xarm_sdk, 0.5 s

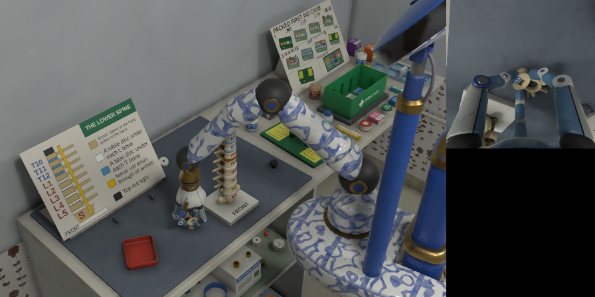R 500 187 831, -1 0 -100, 98 -20 -1, 28, tips 0 -18 146, 20 13 146, -22 11 146. Base. Camera -268 1214 2102, 43 -67 -61, -85 -53 -1
arm.set_servo_cartesian([500.3, 186.9, 831.4, -179.4, 0.4, 78.6])
arm.set_gripper_position(169)
arm.move_thumb(0.0, -17.7, 146.0)
arm.move_index(20.4, 12.6, 146.3)
arm.move_middle(-22.0, 11.2, 146.1)
base.move(0.0, 0.0, 0.0)

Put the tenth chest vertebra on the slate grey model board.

arm.set_servo_cartesian([500.5, 186.9, 825.9, -179.5, 0.3, 78.6])
arm.set_gripper_position(87)
arm.move_thumb(0.0, -18.2, 146.1)
arm.move_index(19.7, 11.8, 145.9)
arm.move_middle(-21.7, 10.2, 146.0)
base.move(0.2, 0.0, 0.0)
